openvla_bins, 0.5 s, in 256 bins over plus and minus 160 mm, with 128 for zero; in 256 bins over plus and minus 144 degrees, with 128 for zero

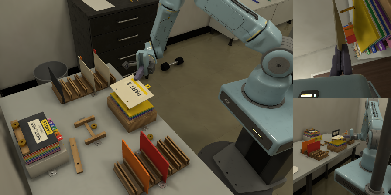R -39 -73 997, -37 69 -62, 7 69 72, 1. Base. Camera 1507, 5 -74 -67

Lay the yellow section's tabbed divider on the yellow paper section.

128 130 131 128 128 128 0 128 128 128
